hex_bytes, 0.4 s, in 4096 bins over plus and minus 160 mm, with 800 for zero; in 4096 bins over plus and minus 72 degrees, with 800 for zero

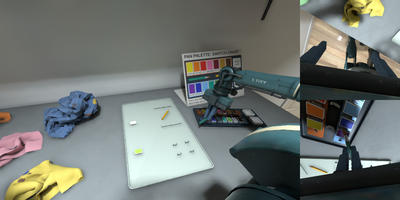R 275 421 445, -21 97 -15, 56 0 -83, 8. L -309 196 28, 0 100 0, 87 0 50, 110. Base. Head -30 36. Camera 479, 0 59 81, 100 0 0

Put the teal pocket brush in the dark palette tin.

ABF7387A78CD7FEAF2FFF800800800800800800000800800800800800
